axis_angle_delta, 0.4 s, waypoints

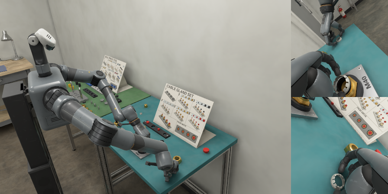R 509 -416 1, 0 -1 -100, 76 65 -1, 23, tips 17 19 107, 26 73 109, 6 44 75, -13 40 66. L 470 -167 51, 2 -1 -100, -34 94 -1, 19, tips 17 -21 108, 26 -70 109, 6 -44 70, -13 -41 63. Base. Camera 68 -1247 959, 34 82 -45, 90 -42 -9

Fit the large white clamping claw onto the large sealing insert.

right position: -0.1 0.0 -0.2; rotation: 0.03 -0.89 -0.45 0.1; gripper: 2.3; thumb: 0.0 0.0 0.0; index: 0.0 0.0 0.0; middle: 0.0 0.0 -0.1; ring: 0.0 0.0 0.0
left position: 0.0 0.0 -0.4; rotation: 0.26 -0.96 0.03 0.2; gripper: 1.7; thumb: 0.0 -0.2 -0.1; index: 0.0 0.3 -0.1; middle: 0.0 0.0 0.0; ring: 0.0 0.0 0.0
base: 0.0 0.0 0.0
